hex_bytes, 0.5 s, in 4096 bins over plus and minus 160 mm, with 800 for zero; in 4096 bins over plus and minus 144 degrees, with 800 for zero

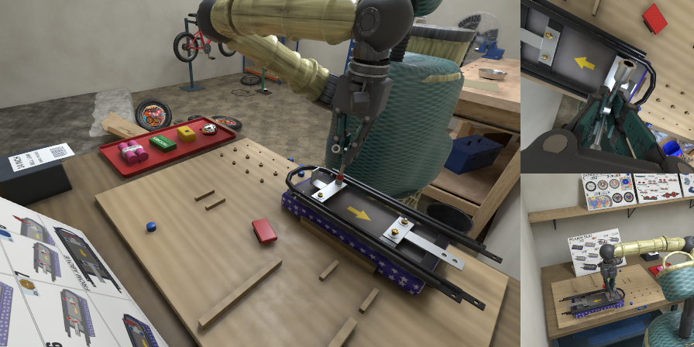R 188 263 479, 0 100 0, -78 0 62, 11. Camera 415, 3 56 83, 100 -5 0

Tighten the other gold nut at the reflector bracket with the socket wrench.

7FE8047F9801802B53EC5
